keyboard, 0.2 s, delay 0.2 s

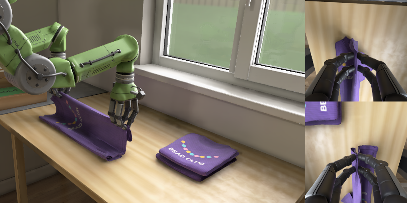R -73 402 928, 0 100 1, -68 1 -73, 1, tips 18 -6 146, 18 11 147, -18 9 147, -18 -7 147. L -372 404 1210, 0 100 0, 68 -1 73, 1, tips 18 6 147, 18 -11 147, -18 -8 147, -18 8 147. Base. Camera 513, 2 32 95, 100 -7 0

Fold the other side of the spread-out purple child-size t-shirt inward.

R> a9 r13 s10 x1 L> a10 r13 s10 x1
